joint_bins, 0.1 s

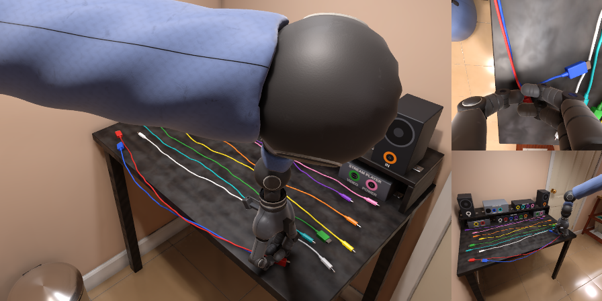R joints 89 116 -128 105 -55 -15 129, 157 -845 9, -7 -9 -99, 60 -80 3, 0, tips 0 -16 162, 15 0 158, -15 -4 148. Torso joints 827. Base. Camera -411 -650 775, 80 -10 -60, -12 -99 1

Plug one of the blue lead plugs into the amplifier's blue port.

128 128 128 128 128 128 128 0 128 128 128 128 128 128 128 127 128 128 128 128 128
